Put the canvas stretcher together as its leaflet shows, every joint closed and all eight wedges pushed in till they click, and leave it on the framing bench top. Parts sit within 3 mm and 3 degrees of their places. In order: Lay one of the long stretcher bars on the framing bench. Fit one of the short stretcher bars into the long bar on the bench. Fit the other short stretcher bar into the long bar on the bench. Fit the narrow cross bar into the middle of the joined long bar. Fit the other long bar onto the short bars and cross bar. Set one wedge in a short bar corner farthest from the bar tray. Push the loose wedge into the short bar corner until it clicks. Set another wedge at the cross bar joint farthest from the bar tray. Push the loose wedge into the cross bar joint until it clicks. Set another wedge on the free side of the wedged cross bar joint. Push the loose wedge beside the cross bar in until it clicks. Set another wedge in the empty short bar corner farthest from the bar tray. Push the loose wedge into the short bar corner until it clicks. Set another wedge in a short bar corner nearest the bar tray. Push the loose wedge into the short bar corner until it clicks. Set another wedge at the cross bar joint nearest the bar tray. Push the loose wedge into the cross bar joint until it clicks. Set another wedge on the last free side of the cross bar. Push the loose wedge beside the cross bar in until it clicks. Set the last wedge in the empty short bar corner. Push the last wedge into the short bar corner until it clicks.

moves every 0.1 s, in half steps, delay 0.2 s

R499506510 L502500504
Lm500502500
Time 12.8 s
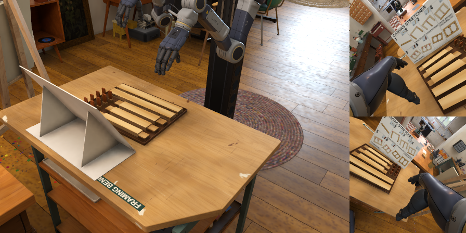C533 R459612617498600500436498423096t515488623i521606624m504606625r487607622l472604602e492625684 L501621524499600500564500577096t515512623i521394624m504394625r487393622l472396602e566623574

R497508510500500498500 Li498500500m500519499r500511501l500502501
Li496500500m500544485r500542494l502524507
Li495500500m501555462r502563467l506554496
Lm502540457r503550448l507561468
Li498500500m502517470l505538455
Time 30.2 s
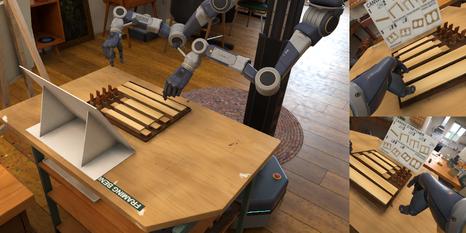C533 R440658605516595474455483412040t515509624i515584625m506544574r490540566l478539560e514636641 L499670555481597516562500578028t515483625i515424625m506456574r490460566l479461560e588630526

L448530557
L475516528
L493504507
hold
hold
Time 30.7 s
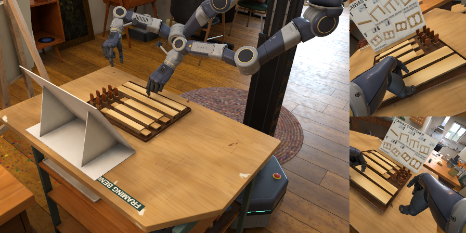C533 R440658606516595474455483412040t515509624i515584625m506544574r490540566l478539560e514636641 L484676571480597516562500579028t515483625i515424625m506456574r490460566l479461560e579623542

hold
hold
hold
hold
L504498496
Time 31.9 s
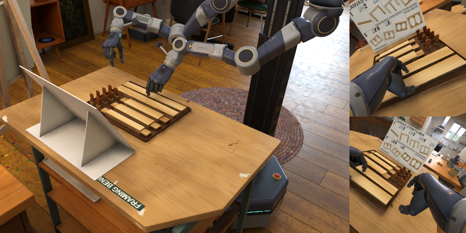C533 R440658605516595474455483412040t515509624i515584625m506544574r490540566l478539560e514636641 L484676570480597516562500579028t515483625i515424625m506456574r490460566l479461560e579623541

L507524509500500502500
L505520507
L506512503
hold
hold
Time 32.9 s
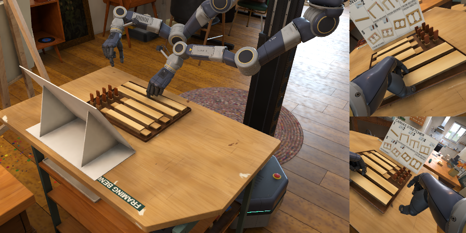C533 R440658605516595474455483412040t515509624i515584625m506544574r490540566l478539560e514636641 L485681571479596516562500578027t515483625i515425625m506456574r490460566l479461560e579624543

L504508500i500507500
Lt500496499i500505499m500500499
Lt500490497i501511497m500500497r500500498l500500498
Lt501483496i502517495r500500497l501500497
Lm500500497
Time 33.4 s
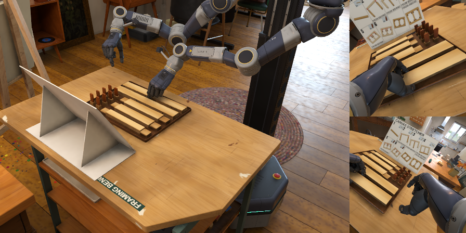C533 R440658605516595474455483412040t515509624i515584625m506544574r490540566l478539560e514636641 L485682572479597516562500579021t515479624i515428626m506456573r490460565l479461559e580625543

Lt501482496i502516496m500500497r500500497l501499497
Lm500500497r500500497
Lm500500497l500500498
Lm500500497r500500497l500500498
hold
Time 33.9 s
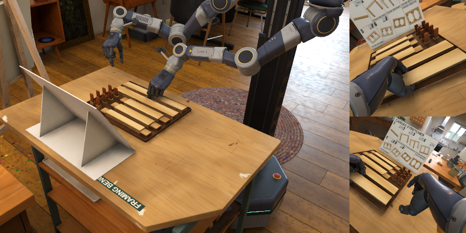C533 R440658605516595474455483412040t515509624i515584625m506544574r490540566l478539560e514636641 L485682572479597516562500579020t515478624i515430625m506456568r491460561l479460555e580625543

Lm500500497r500499497l500499498
L502486500
L502458500
L504436500m500499498r499499499l500499499
L504430500
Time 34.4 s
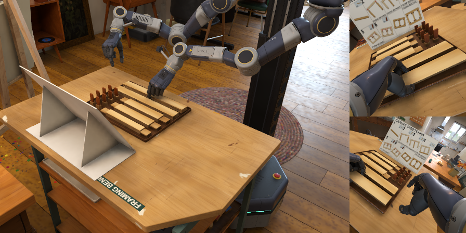C533 R440658605516595474455483412040t515509624i515584625m506544574r490540566l478539560e514636641 L485679572479596516562500579020t515478624i515430625m506456565r491459557l479459552e579624542

L508434497
L514442485500506500500t502481496r500498499l500500499e497488470
L527458471500514500500
L545478450500522500500
L559496433500528500500
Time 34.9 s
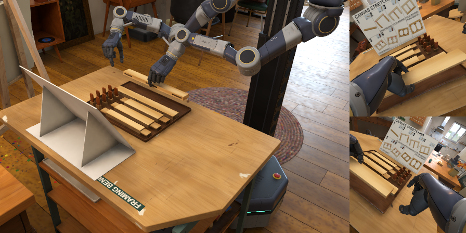C533 R440658605516595473455483412040t515509624i515584625m506544574r490540566l478539560e514636641 L488663569480596517566501575020t515478624i515430625m506455563r490457556l478458551e580623534

L566506422500534500500e575544411
L570510421500536498500e585542416
L572508421500536498500e591538429
L572508421500536500500e596532439
L570508421500538500500e597524449
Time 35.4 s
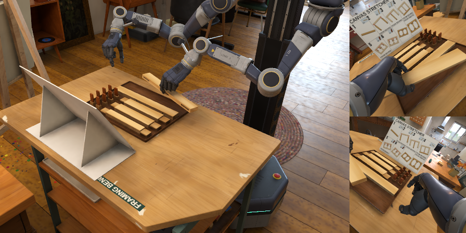C533 R440658605516595474455483412040t515509624i515584625m506544574r490540566l478539560e514636641 L505664548486597522585500552020t515478624i515430625m506455563r490457556l478458551e601635512

L570508419500538500500e593518457
L570508419500536500500e588512464
L570508419500536500500e581504470
L570508419500536500500e575498473
L570510419500538498500
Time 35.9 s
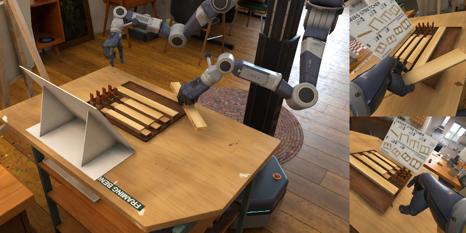C533 R440658605516595474455483412040t515509624i515584625m506544574r490540566l478539560e514636641 L524667527494596525598501520020t515478624i515430625m506455563r490457556l478458551e627639501

L570510419500538498500
L571508417500536500500
L570508419500536500500
L572508419498538500500
L572508419498538500500e522474476
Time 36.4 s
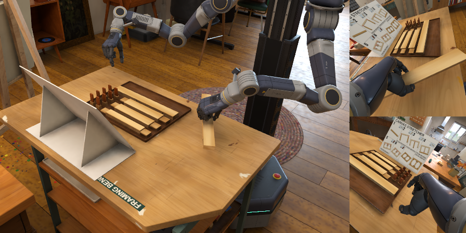C533 R440658605516595474455483412040t515509624i515584625m506544574r490540566l478539560e514636641 L544669505503596526599501486020t515478624i515430625m506455563r490457556l478458551e643638497

L570510421500538498500e515470473
L570510421500536498500e507468473
L570508421500536500500e501468472
L570508421500538500500e495464471
L563512428500534500500e486466475
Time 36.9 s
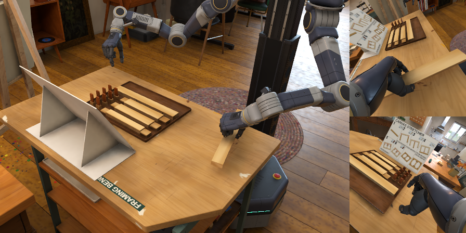C533 R440658605516595474455483412040t515509624i515584625m506544574r490540566l478539560e514636641 L563672483511597523589501454020t515478624i515430625m506455563r490457556l478458551e647630490

L552520443498526500500e484474480
L536530461498518500500
L518538484
L504538496
L502532502
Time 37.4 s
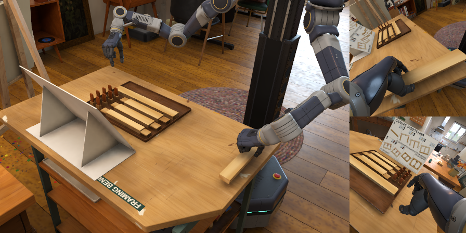C533 R440657605516595474455483412040t515509624i515584625m506544574r490540566l478539560e514636641 L575679470516597520577501436020t515478624i515430625m506455563r490457556l478458551e644626487

L502518502
L502508500500502500500
L502502500
hold
hold
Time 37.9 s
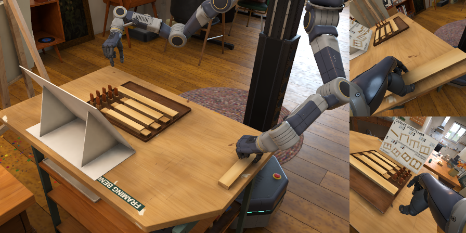C533 R440658605516595474455483412040t515509624i515584625m506544574r490540566l478539560e514636641 L575684470516597520576501435020t516478624i515430625m506455563r490457556l478458551e643627487

Lt501490498i501509498
L502500500t500499500i500501500
Lt500501500i500499500
Lt500503500i500498500
Lt500504500i500497500
Lt500506500i500495500m500501502r500501502l500501501
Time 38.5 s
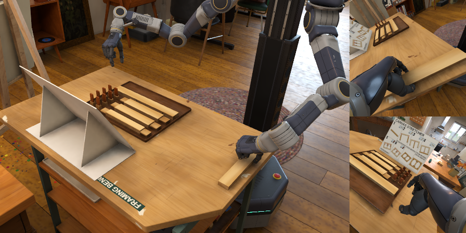C533 R440658605516595474455483412040t515509624i515584625m506544574r490540566l478539560e514636641 L575684470516597520576501435024t516480625i515427625m506455563r490457556l478458551e643627487

Lt499504500m500501506r500502504l500501504
Li500498500m500502507r500503505l501502504
R505500492t500505500i500496500 L504494502m500501507r500501506l500500504
R518508460506504505500i500495500 L502476502m500500505l500500502
R532518421513508511500t500505500i500495500 L500460500500498504500m500499504r500499503l500500502
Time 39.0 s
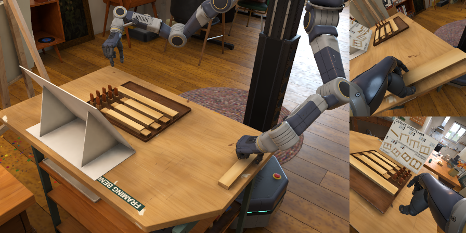C533 R440658605516595474455483412038t515510624i515583625m506544574r490540566l478539560e514636641 L575684470516597520576501435030t515485625i515422625m506457570r490460561l478460555e643627487

R538522401517510514500t500504500i500495500 L492462495501498514500r500500502
R538520399517510514500t500503500 L485476490503496526500t500499500r500500502l501500502
R538520403517508514500t501508499i501491499m500500499r500500499l501500499e535530471 L479484490505496533500
R538522403517508514500t501501500i500499500m500500501r499500500l501500500 L477488492503496534500r500501501l500500502
R536522403515510514500r500500501 L475488493502494536500
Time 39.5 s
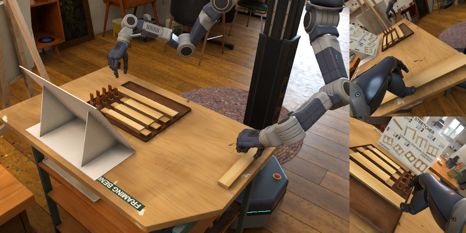C533 R449664581503599487449490414027t515518624i515575625m506544574r490540566l479539559e525647632 L571676468499598522577515437030t515484625i515423625m506456574r490459565l479460558e645628488

R538522403515510514500m500500501r500500501 L477490492504494537500e503514510
R538524403517508514500t499499500 L482496494503496528500l501501501
R536524401517508514500 L488504497500498518500
R536522403515510514500 L494510499
R536522405515510514500 L498514502502500502500
